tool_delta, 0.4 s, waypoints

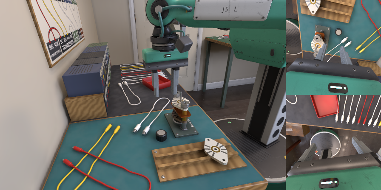R 153 140 872, 0 100 0, -43 0 90, 110. L 50 209 425, 1 100 -1, -99 0 -15, 41. Base. Camera 359, -3 46 89, 100 7 0

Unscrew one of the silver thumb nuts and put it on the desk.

R500500500 L440445518500500500498 B500500500
